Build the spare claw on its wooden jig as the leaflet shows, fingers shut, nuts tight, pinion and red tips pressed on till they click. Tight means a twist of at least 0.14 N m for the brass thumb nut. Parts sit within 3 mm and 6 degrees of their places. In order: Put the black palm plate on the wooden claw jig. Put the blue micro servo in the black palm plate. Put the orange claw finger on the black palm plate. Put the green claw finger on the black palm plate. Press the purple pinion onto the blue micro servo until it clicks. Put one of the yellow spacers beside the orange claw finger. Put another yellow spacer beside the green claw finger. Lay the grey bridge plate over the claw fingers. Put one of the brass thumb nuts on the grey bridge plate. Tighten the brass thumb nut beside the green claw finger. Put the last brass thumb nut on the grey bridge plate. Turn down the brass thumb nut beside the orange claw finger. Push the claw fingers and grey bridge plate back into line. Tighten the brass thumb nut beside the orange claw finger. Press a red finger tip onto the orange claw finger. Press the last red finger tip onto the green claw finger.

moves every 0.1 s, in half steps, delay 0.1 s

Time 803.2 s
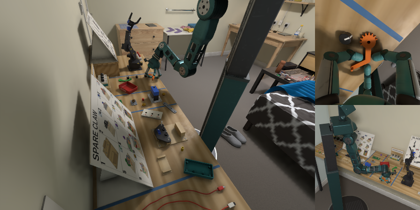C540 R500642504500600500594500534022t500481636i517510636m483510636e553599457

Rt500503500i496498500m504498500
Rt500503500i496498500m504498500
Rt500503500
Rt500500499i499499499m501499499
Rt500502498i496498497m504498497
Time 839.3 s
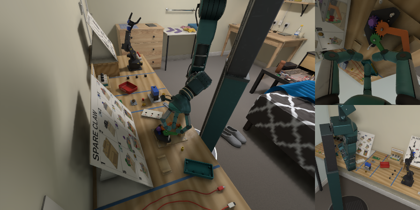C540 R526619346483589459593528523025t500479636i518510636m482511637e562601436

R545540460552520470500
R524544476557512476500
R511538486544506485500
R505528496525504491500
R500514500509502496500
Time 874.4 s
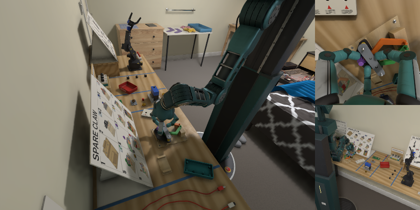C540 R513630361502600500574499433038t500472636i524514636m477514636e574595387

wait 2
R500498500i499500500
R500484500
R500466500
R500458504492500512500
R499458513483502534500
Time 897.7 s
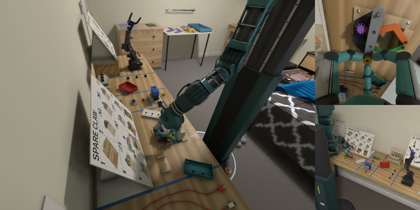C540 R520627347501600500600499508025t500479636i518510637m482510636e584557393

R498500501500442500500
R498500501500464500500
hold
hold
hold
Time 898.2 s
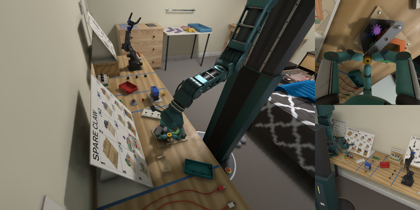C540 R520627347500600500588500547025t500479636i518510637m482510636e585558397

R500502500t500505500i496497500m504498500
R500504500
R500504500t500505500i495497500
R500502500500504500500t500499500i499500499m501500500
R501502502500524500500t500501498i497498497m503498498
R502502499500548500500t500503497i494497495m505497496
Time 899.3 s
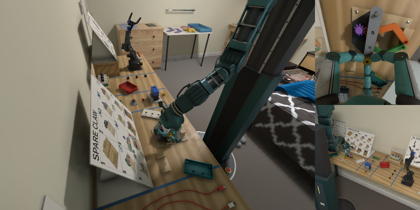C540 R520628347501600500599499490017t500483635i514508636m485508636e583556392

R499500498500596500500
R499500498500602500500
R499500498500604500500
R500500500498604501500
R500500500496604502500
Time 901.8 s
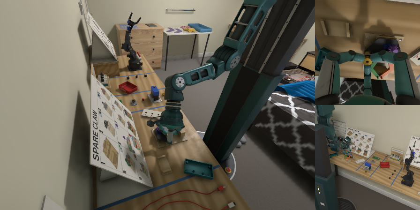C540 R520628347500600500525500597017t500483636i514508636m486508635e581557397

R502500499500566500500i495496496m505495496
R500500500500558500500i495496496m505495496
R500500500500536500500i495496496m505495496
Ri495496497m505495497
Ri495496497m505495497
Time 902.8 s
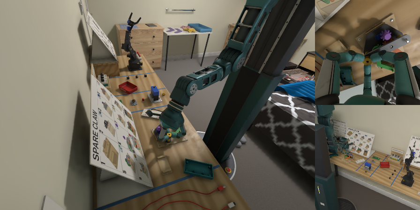C540 R520628347500600500566500575018t500482636i515509636m485509636e584558398

Rt500498500i501501500m498501500
Rt500498500i502501500
Ri502501499
hold
R500500500500498500500t500499500i501501500m499501500
R498498501500476500500
R498496501500452500500
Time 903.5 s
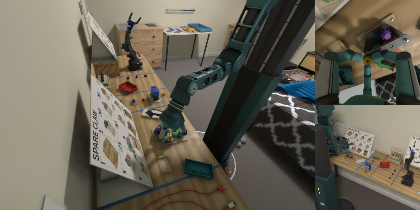C540 R520627347500600500566500575023t500480636i518510636m483510636e584558398

R498498501500438500500
R500500500500430500500
R500500500500424500500
R500500500500416500500
R497500499500408500500
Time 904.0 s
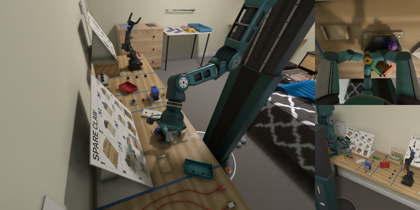C540 R521627347500600501507499600025t500479636i518510636m482510636e576555396

R497498499500404500500
R498498501499400498500
R498500501499396498500
R498500501499394503500
R500500500498396505500
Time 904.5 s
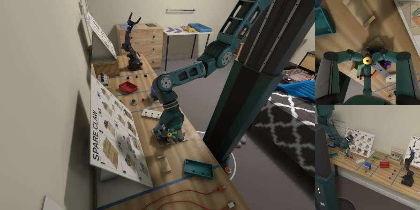C540 R520627347499600499424500565025t500479636i518510636m482510636e561547388

R502500499498398505500
R500498500501396506500
R499498498503394507500
R499500498502394505500
R499500498504392505500
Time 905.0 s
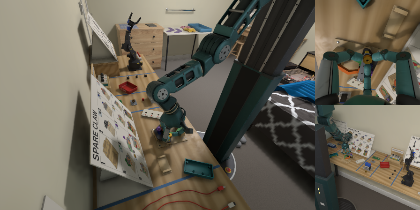C540 R520627347495600496404494472025t500479636i518510636m482510636e555540377

R500498500506392504500
R502498499506392504500
R502500499505394502500
R502502499507394501500
R500500500506396499500
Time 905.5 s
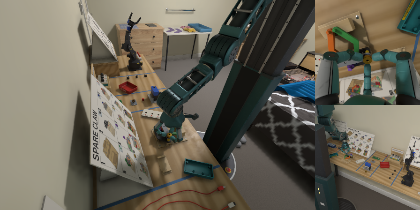C540 R520627347497600496463495407025t500479636i518510636m482510636e560541373

R500500500505396498500
R502500499505398498500
R502500499504398498500
R502502499500396500500
R501502502498396501500
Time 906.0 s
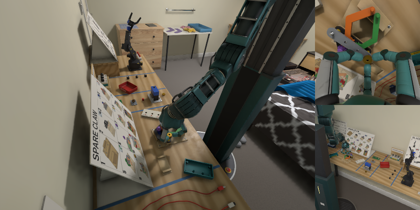C540 R520627347501600500564499423025t500479636i518510636m482510636e575551382

R501500502498400501500
R501500502498406501500
R500500500498414501500
R500500500498422501500
R500500500498428501500
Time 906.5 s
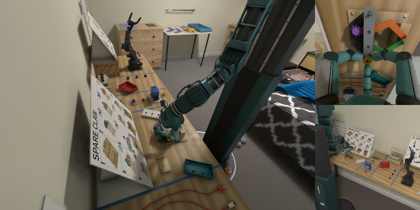C540 R520627347501600500600499501025t500479636i518510636m482510636e584557394

R500500500498434501500
R501500502500442500500
R499500503501464502500
hold
hold
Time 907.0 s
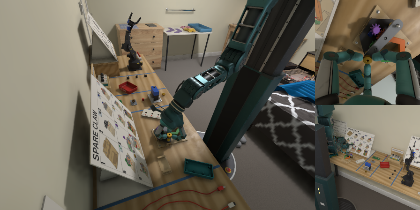C540 R520627347500600501588500547025t500479636i518510636m482510636e585558397

hold
R500504500t500505500i496498500m504498500
R500506500
Ri496498500
R500500500499504498500t500499500i499500500m500500501
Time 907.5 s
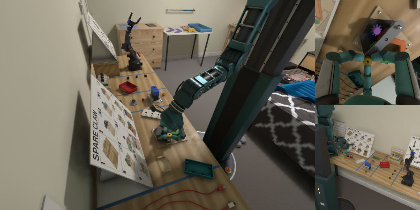C540 R520628347500600500588500547019t500483636i516509637m484509636e585558397

R500502500499524498500t500500499i497498498m503499498
R500502500500548500500t500503498i495497496m505497496
R500500500501562502500t500505497i493496495m507496495
R500500500500570500500i494497496
R501500497500576500500i495497497
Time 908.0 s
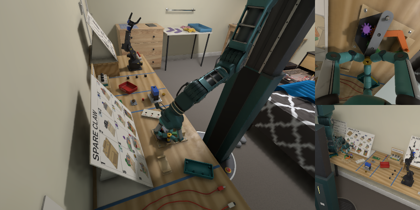C540 R520628347500600500599500512017t500483635i514508635m485509635e584557395

R499500498502584499500
R499498498502592499500
R499498498500598500500
R499500498501602502500
R500500500500604500500
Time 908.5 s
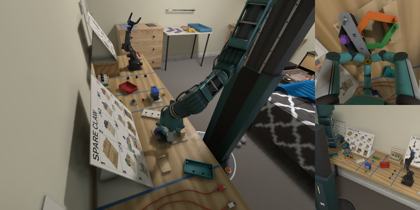C540 R520628347500600499575499434017t500483635i514508636m485508635e577553384

R500498500498604501500
R500498500496602502500
R500500500495602502500
R500500500495604502500
R500498500494606501500
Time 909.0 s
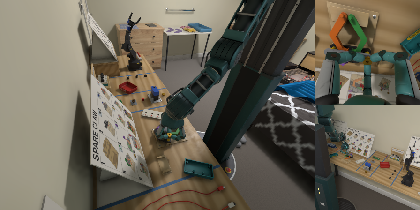C540 R520628347496600497478496402017t500483635i514508635m485509635e562542373

R498498501493608499500
R498498501494608496500
R498500501496608495500
R500500500496608495500
R500498500496608495500
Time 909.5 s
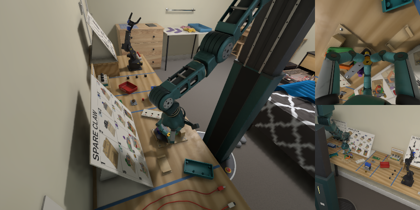C540 R520628347495600497409494458017t500483635i514508636m485509635e554538375

R500498500497606493500
R500500500499604492500
R500500500499602494500
R500500500502604495500
R501500502501604497500
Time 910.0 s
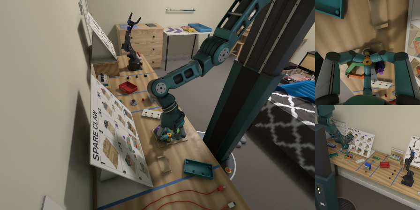C540 R520628347500600500420500560017t500483635i514508636m485509635e560547387

R503500501500604500500
R503500501500602500500
R501500502500600500500
R500500500500594500500
R502500499501586502500
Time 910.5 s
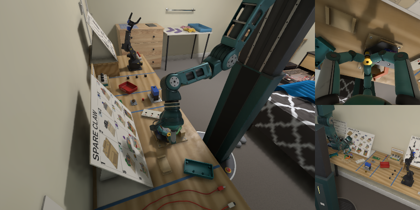C540 R520628347501600500502500600017t500483635i514508636m485508635e576555396

R502500499501580502500i495496497m505496497
R502500499501572502500i495496497m505496497
R502500499501566502500i495496497m505496497
R500500500501558502500m505496496
R500500500501534502500m505495496
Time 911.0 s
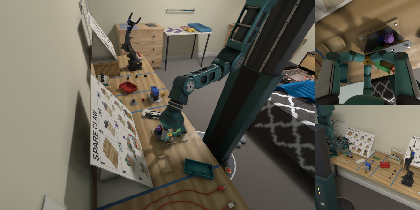C540 R520628347501600499563500578017t500483635i514508636m485508636e584558398

Rm505495496
Rt500503499i496497497m504496497
Ri496497497m504496497
Rt500502499i497497498m503497498
Rt500501499i499499499m501499499
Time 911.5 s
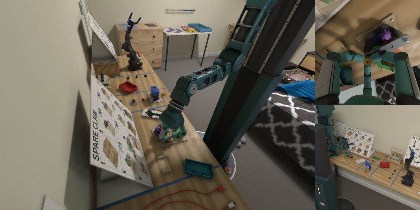C540 R520628347500600500567500575017t500483636i514508636m485508636e584558398

R500498500t500500499i501500500m499500500
Rt500499500i501501500
R500498500500502500500t500498500i502501500m499501500
Rt500498500m498501500
Rm498501499
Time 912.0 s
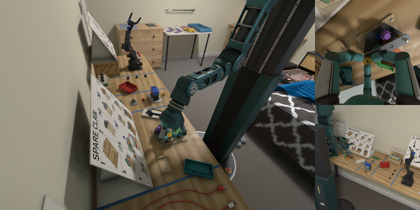C540 R520627347500600500567500574021t500481636i516509636m484509636e584558398

Ri501501500m499501500
R500500500500496500500t500499500
R500498500500474500500i501501500
R500496500500452500500
R498498501500438500500m499500500
R500500500500430500500
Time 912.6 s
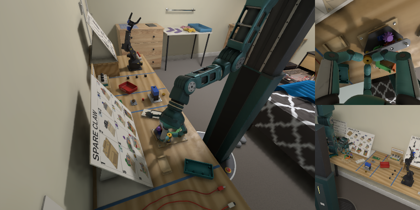C540 R520627347500600500552500585024t500479636i518510636m482510636e583557398

R498500501500424500500
R498500501499418498500
R498500501499408498500
R498498501500402500500
R499498498500398500500
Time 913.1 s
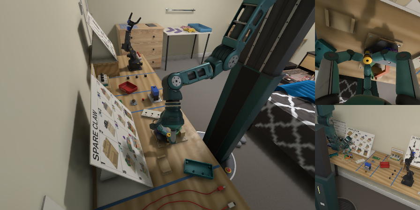C540 R520627347500600500481500598025t500479636i518510636m482511636e573554395

R499500498500396500500
R500500500499396503500
R500500500498396505500
R500498500498396505500
R500498500501396506500
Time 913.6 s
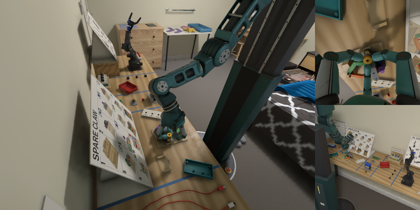C540 R520627347498600498408498540025t500479636i518510636m482511636e559546386

R499500498502396505500
R499500498504394505500
R499498498504392505500
R502498499504392505500
R502500499506392504500
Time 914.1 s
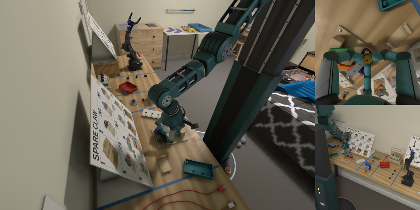C540 R520627347496600496423494437025t500479636i518510636m482511636e556539374

R502500499506392504500
R500500500507394501500
R500500500508394499500
R499500498507396497500
R500502500505398498500
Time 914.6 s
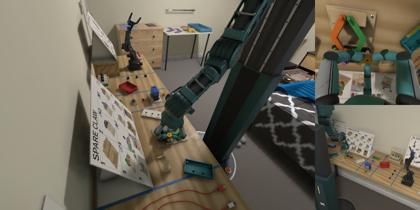C540 R520627347498600498502498400025t500479636i518510636m482511636e565544374

R501502502502396499500
R503500501500396500500
R503500501500398500500
R503500501500402500500
R501500502498408501500
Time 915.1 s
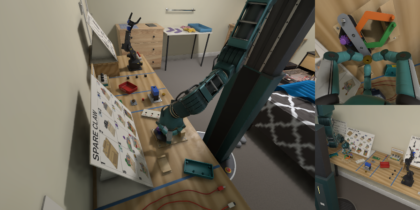C540 R520627347501600501588500453025t500479636i518510636m482511636e579554387

R500500500498412501500
R500500500498420501500
R501500502498428501500
R501500502498434501500
R498500501500442500500
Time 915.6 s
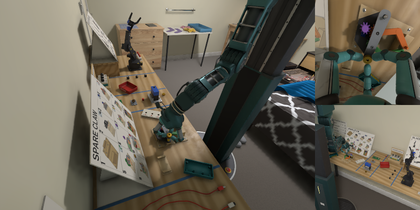C540 R520627347500600500596500527025t500479636i518510636m482511636e585557396

R498502501500466500500
R500502500500488500500
hold
hold
R500502500t500502500i498499500m502499500
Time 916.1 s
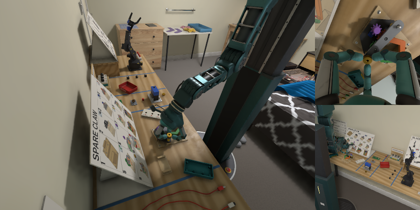C540 R520627347500600500588500547025t500479636i518510636m482511636e585558397

R500504500t500505500i496498500m504498500
hold
R500502500500504500500i496498500m504498500
R501502502500526500500t500499500i499500499m501500500
R501502502500548500500t500501499i497498498m503499498
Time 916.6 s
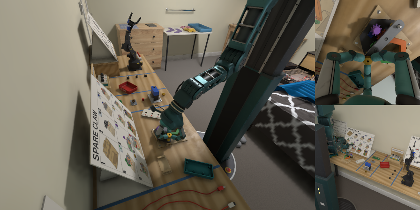C540 R520628347500600500590500544018t500483636i516509637m485509636e585558397

R500502500500562500500t500503497i495497496m505497496
R500500500500568500500t500503498i496497497m504498497
R499500498500576500500t500503498m504497497
R499500498500584500500t500504498i495497497m505497497
R499498498502592499500
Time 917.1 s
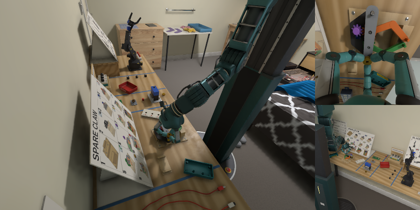C540 R520628347500600499597500474017t500483635i514508635m485509635e581555390

R500498500502596499500
R499500498500602500500
R499500498500604500500
R499498498498604501500
R500498500496604502500
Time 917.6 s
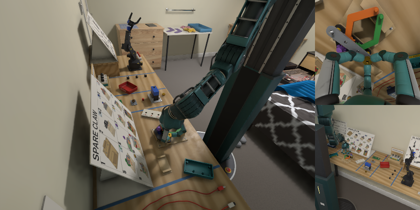C540 R520628347500600499544499410017t500483635i514508635m485508635e572549379

R500498500495604502500
R500498500495604502500
R498498501494604501500
R498498501495606498500
R498500501494608496500
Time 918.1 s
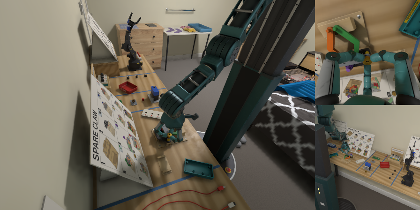C540 R520628347495600496450494413017t500483635i514508636m485508635e560541373

R498500501494608496500
R500498500496608495500
R500498500496608495500
R500500500498606495500i495496497m505496497
R500500500499604492500
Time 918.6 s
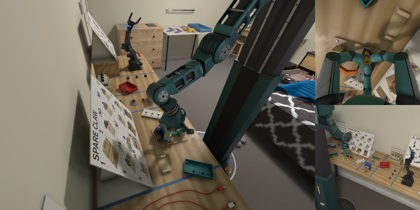C540 R520628347496600498400496506017t500483635i514508636m485508635e556542381

R500500500501604493500i495496497m505496497
R501500502502604495500i496496497m505496497
R503500501501604497500i496496497m505496497
R503500501499604498500i496496497m505496497
R503500501498602501500i496496497m505496497
